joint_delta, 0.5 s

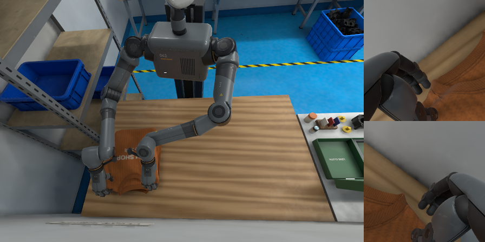R joints 38 38 -30 76 40 -61 18, 712 -268 85, -3 0 -100, 99 15 -3, 33, tips 17 22 123, 26 72 124, 6 72 124, -15 72 121. L joints 72 19 -84 76 39 -72 92, 646 -69 87, -3 -1 -100, -99 -17 3, 33, tips 17 -22 123, 26 -72 124, 6 -72 124, -15 -72 121. Torso joints 640. Base. Camera 741 186 957, -46 -16 -87, -19 98 -8

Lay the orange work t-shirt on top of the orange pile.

R486495497500485512512504t500498500i500502500m500502500r500503500 L490490493482490513503499t500500500i500501500m500500500r500500500 B500500500
